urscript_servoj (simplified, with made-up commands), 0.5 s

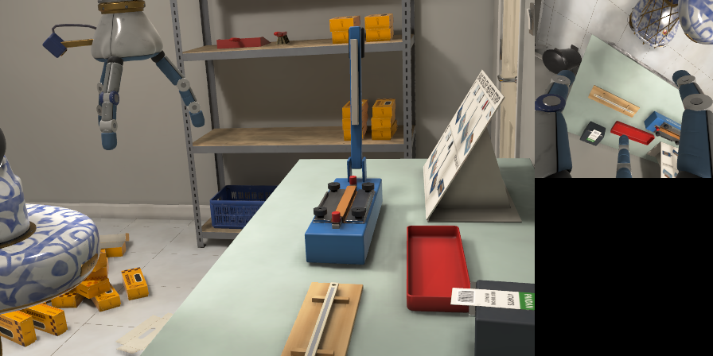R joints 12 8 -8 93 1 80 -110, 443 -133 1208, 0 0 -100, 0 100 0, 142, tips 0 -82 147, 71 41 147, -71 41 147. Torso joints 594. Base. Camera 830 -912 1367, -25 93 -28, 97 24 -7
servoj([0.2068, 0.1328, -0.1413, 1.6222, 0.0190, 1.3878, -1.9212])
rq_move(0)
set_thumb([0.000, -0.082, 0.147])
set_index([0.071, 0.041, 0.147])
set_middle([-0.071, 0.041, 0.147])
set_torso([0.594])
set_base([0.000, 0.000, 0.0000])

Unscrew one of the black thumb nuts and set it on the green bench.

servoj([0.2069, 0.1333, -0.1414, 1.6196, 0.0187, 1.3904, -1.9212])
set_base([0.019, 0.066, -0.0055])
